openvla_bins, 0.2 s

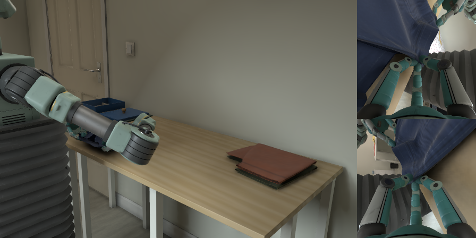R -304 117 1371, -73 39 56, 35 92 -18, 4, tips 0 -17 148, 5 3 148, -7 1 148. L -442 83 1494, 49 68 -55, 40 -73 -55, 2, tips 0 15 148, 3 -4 147, -6 -1 149. Base. Camera 519, 1 -96 -27

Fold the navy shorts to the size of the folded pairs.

130 129 126 131 128 128 0 128 128 128 128 128 128 128 128 128 128 128 128 128 128 128 22 128 128 128 128 128 128 128 128 128 128 128 128
